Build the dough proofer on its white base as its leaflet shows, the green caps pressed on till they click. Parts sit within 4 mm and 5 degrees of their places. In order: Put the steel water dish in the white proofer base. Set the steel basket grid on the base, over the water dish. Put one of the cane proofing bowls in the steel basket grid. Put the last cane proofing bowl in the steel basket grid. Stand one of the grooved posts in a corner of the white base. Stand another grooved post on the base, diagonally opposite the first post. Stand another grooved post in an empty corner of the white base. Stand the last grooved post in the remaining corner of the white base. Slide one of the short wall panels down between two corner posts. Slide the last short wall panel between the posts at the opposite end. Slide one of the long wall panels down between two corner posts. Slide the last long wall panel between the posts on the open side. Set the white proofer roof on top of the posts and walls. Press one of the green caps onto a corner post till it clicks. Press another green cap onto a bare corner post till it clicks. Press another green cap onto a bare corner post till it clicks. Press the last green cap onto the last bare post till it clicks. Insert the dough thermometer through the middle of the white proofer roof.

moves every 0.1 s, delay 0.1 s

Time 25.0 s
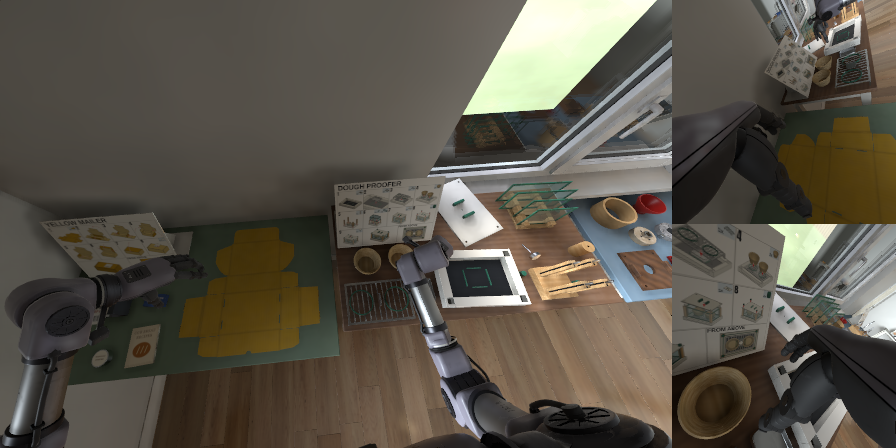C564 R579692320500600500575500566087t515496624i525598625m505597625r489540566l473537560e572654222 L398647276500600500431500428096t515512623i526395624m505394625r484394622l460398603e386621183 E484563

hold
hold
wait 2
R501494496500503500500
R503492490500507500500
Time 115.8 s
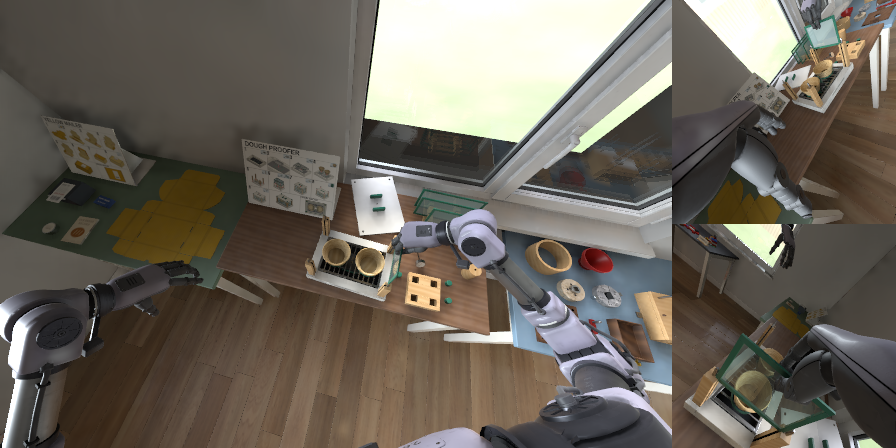C564 R548663310484599502402484516000t515540623i521553625m505551625r488543555l472540550e622626239 L397647274500600500433500426096t515512623i526395624m505394625r484394622l460398603e387621181 E483563

hold
R500503500
R500517500501500500500
R500533500
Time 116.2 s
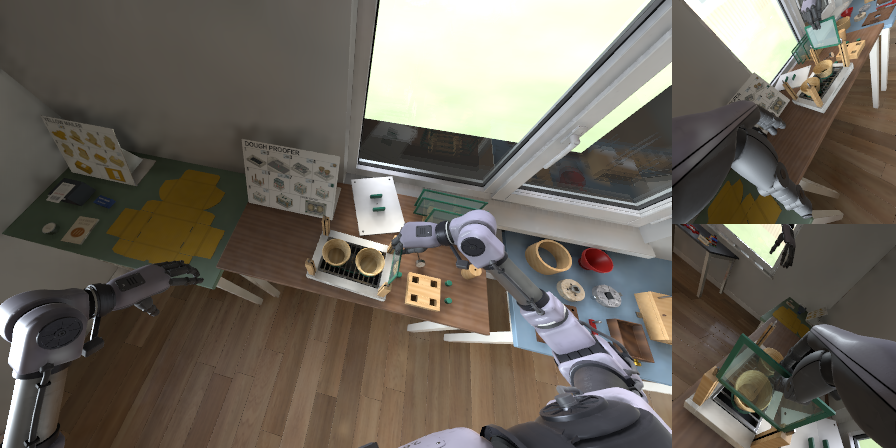C563 R548664310484599502402484515000t515540623i521553625m505551625r488543555l472540550e622627238 L397647274500600500433500426096t515512623i526395624m505394625r484394622l460398603e387621181 E483563

R499545499
R500549500
R500549500
R500542500
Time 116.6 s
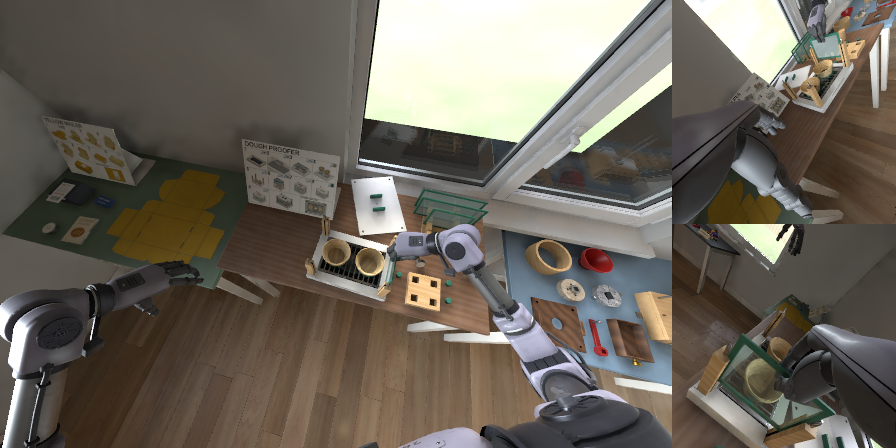C564 R548683309484599502403484515000t515540623i521553625m505551625r488543555l472540550e611637233 L397647274500600500433500426096t515512623i526395624m505394625r484394622l460398603e387621181 E483563

R500530500
R500517500
R500507500
hold
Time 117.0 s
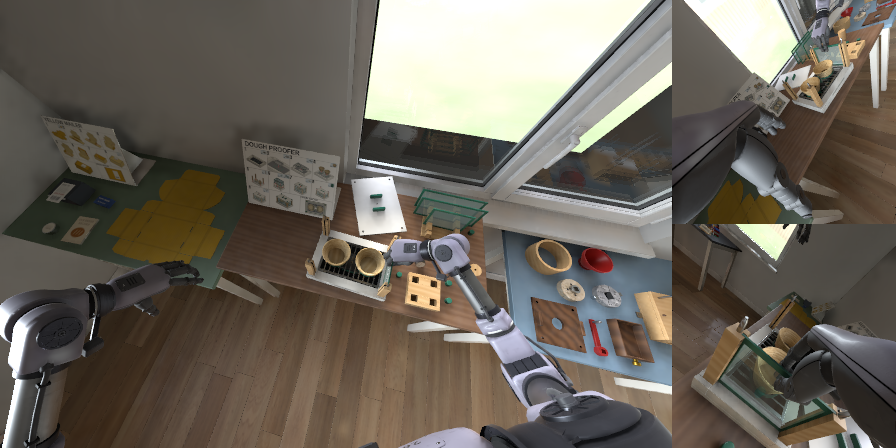C564 R548694309484599503403484515000t515541623i521553625m505551625r488543555l472540550e603643230 L397647274500600500432500426096t515512623i526395624m505394625r484394622l460398603e387621181 E483563

R500501500
hold
Rt506531484i498481491m500483490
R501500500t502511496i499493497m500494497
Rt499500500i500501500m500501500
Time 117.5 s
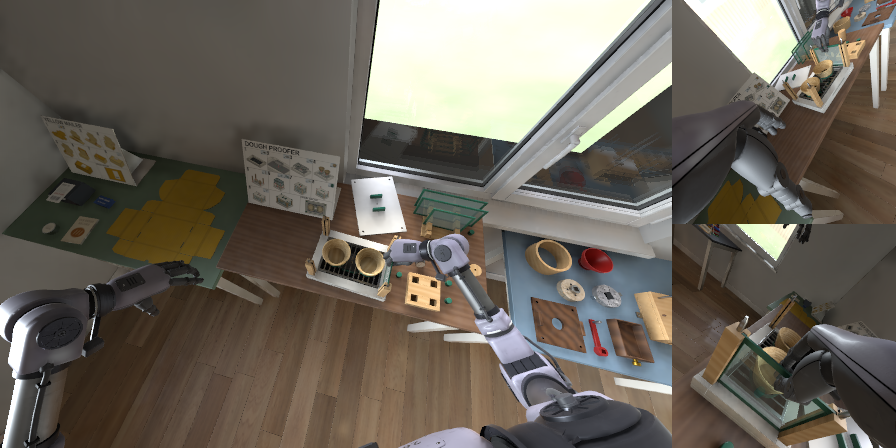C564 R548694309484599503402484515000t515540623i521554625m505551625r488543555l472540550e602643230 L397647274500600500433500426096t515512623i526395624m505394625r484394622l460398603e387621181 E483563

R500500500t499500500
Rt500500499i500501500m500501500
R500499500t500500499
R500496500t500498499i500502499m500502499
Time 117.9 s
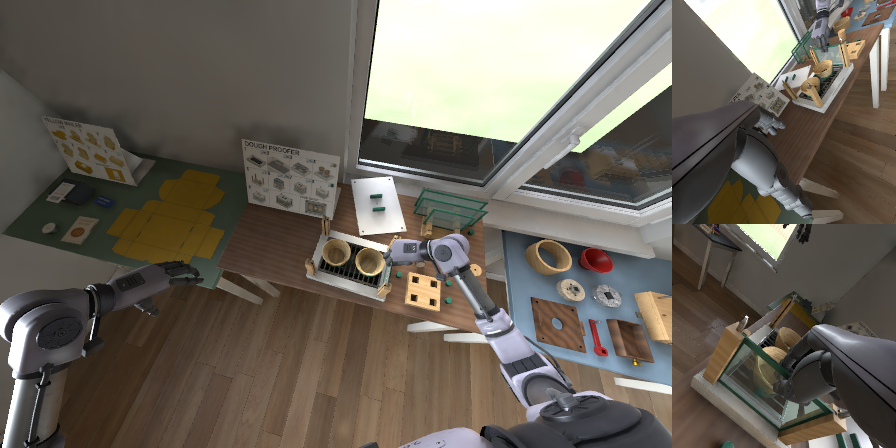C564 R548694309484599503402484515002t515538624i521556626m505554626r488543555l472540550e603643230 L397647274500600500433500426096t515512623i526395624m505394625r484394622l460398603e387621181 E483563

R500484500t500494500i501507499m500509499r500499503l500499503
R502472502500501500500t500489501i501509500m500511500r500497506l501498505
R513468510500508500500t500493501r500498507l501498505
R526472519500516500500r500498506l500499505
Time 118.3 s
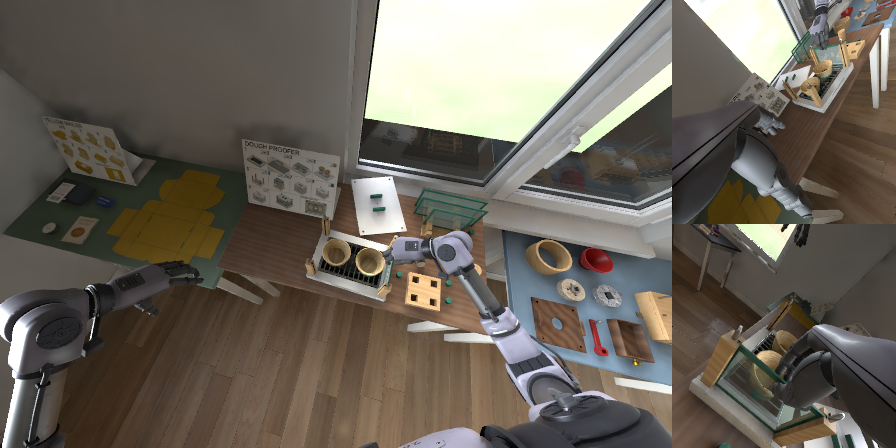C564 R548688310484599503403484516014t515532624i522562625m505561625r488542558l473539553e606641231 L397647274500600500433500426096t515512623i526395624m505394625r484394622l460398603e387621181 E483563

R539485528499524500500r500499505l500500504
R546498535499529499500t500501500l500500503
R550505538500532499500i500499500m500499500r500500502
R552505539500534499500l500500501
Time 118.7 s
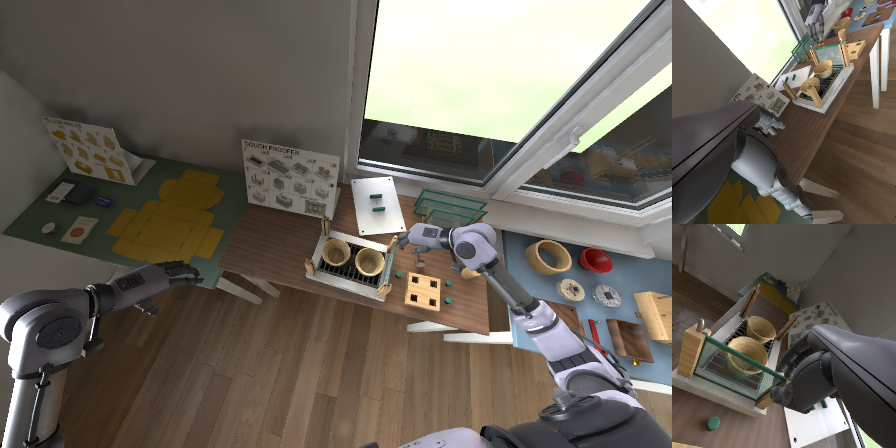C563 R563681320487599506412485545021t515529624i522565625m505565625r489540565l473538559e621629234 L397647274500600500433500426096t515512623i526395624m505394625r484394622l460398603e387621181 E483563

R552505539500534499500
R551505539500533499500
R552506540499534499500
R552506539499533499500
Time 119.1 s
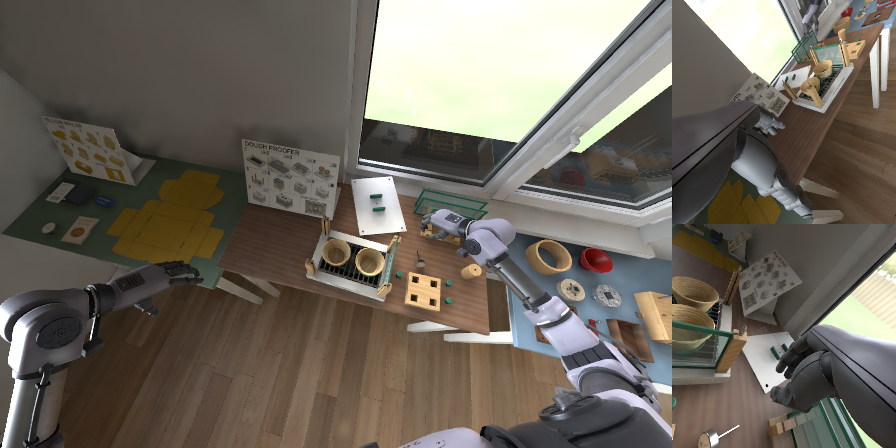C564 R584683337491599510442487581020t515529624i522564625m505564625r489540566l473538559e624625236 L397647274500600500433500426096t515512623i526395624m505394625r484394622l460398603e387621181 E483563

R552506539499534498500
R551506539500533498500
R550508539500533498500
R544511534499529498500
